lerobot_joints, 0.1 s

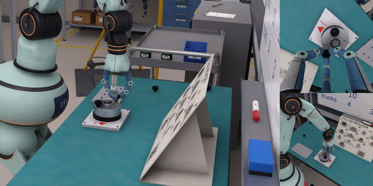R joints 27 12 129 7 31 -128, 307 -164 100, 1 -1 -100, -9 100 -1, 19, tips 0 -17 146, 14 8 146, -16 10 146. Torso joints 262. Base. Camera 662 -1606 656, -17 92 -34, 98 20 5
{"j1.pos": 26.8, "j2.pos": 11.6, "j3.pos": 129.4, "j4.pos": 6.9, "j5.pos": 31.1, "j6.pos": -127.7, "grip.pos": 13, "thumb_x.pos": 0.0, "thumb_y.pos": -17.1, "thumb_z.pos": 145.5, "index_x.pos": 13.9, "index_y.pos": 8.1, "index_z.pos": 145.6, "middle_x.pos": -16.0, "middle_y.pos": 9.6, "middle_z.pos": 146.0, "t1.pos": 262.0, "forward.pos": 0.0, "left.pos": 0.0, "turn_left.pos": 0.0}

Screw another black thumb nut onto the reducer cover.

{"j1.pos": 23.1, "j2.pos": 9.9, "j3.pos": 131.9, "j4.pos": 6.8, "j5.pos": 30.3, "j6.pos": -150.8, "grip.pos": 3, "thumb_x.pos": 0.0, "thumb_y.pos": -5.2, "thumb_z.pos": 139.7, "index_x.pos": -1.2, "index_y.pos": -0.3, "index_z.pos": 137.1, "middle_x.pos": -0.1, "middle_y.pos": -0.4, "middle_z.pos": 137.0, "t1.pos": 262.0, "forward.pos": 0.1, "left.pos": 0.0, "turn_left.pos": 0.0}
